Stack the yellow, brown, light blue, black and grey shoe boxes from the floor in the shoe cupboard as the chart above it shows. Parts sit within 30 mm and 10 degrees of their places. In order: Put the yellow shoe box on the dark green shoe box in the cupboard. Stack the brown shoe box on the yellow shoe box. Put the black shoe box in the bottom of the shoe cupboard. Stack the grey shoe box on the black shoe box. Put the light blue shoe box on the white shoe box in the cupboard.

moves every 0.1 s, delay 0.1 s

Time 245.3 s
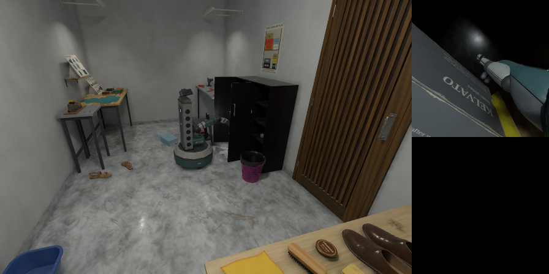C524 R665787944549585520579447531000t564596580i523580605m505584611e546717891

R524506505499500502500
R508511500498500505500
R501513499497500506500
R499513499498500506500
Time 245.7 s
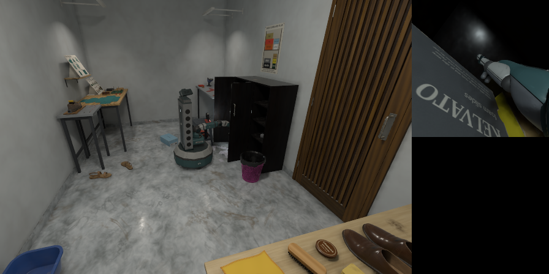C524 R671790945545588518581452532000t564596580i523580605m505584611e548729892

R496508498499500504500
R492503496
R489500493
R488500491500500500500
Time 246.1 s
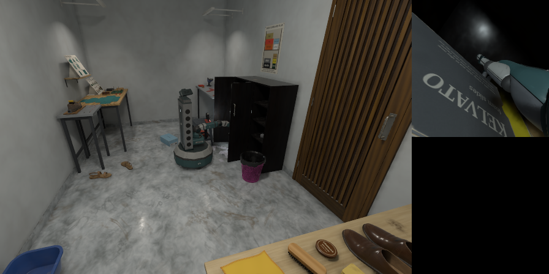C524 R668793944541590516583456533000t564596580i523581605m505584611e548729892

R488500491
R488500491500501500500
R487499490
R487499490
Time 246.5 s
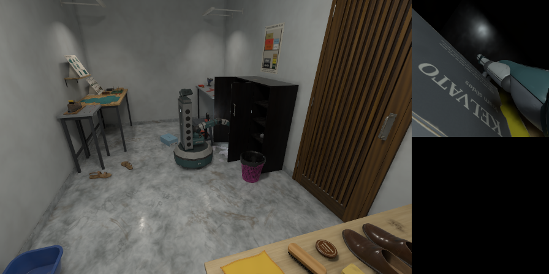C524 R662793939541590516584456532000t564596580i523581605m505584611e546716890

R487500491
R489500492
R497496497500500499500
R505490502501500498500
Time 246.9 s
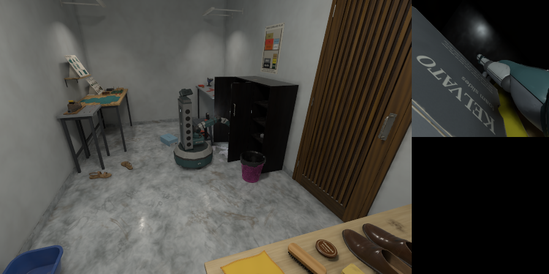C524 R659793936542589516583455532000t564596580i523580605m505584611e544711889

R501485503502500495500
R491481501503500493500
R474485497502499496500
R459493494500498500500
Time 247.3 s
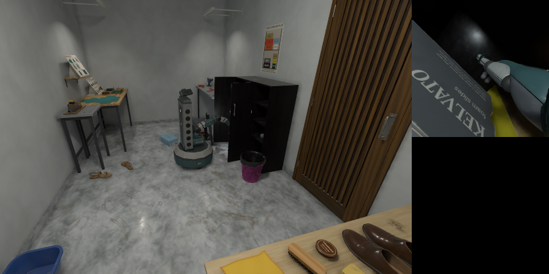C524 R657786936548586519580448530000t564596580i523580605m505584611e543707889

R451498493499498503500
R449499492498498504500
R449498491498498504500
R450499491499498504500
